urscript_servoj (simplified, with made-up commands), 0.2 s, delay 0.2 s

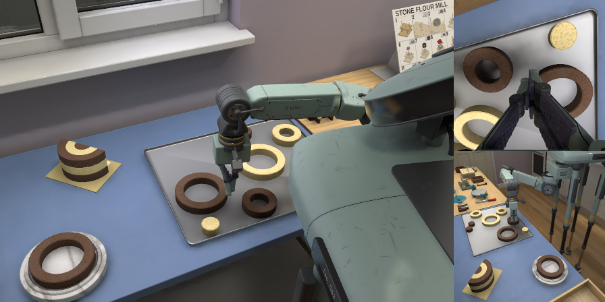R joints 32 103 -75 124 -71 94 -86, 546 203 90, 0 1 -100, 0 100 1, 0. Torso joints 567. Base. Camera -283 361 872, 77 -14 -62, -16 -99 2
servoj([0.5634, 1.7977, -1.3108, 2.1681, -1.2413, 1.6467, -1.4946])
rq_move(255)
set_torso([0.567])
set_base([0.000, 0.000, 0.0000])

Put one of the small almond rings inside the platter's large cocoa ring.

servoj([0.8357, 1.7327, -1.2715, 2.1978, -1.2653, 1.7128, -1.7338])
